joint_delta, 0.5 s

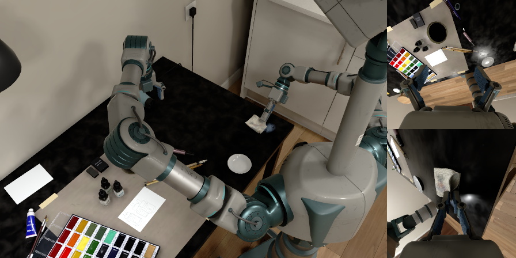R joints 76 46 -90 69 130 -78 -12, 514 -217 27, -29 66 -69, 27 -64 -72, 7. L joints 144 40 -131 83 -55 90 -150, 530 297 354, 0 0 -100, 0 -100 0, 96. Torso joints 287. Camera -254 540 1197, 56 -30 -77, -47 -88 0

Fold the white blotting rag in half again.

R496499501493500501497497
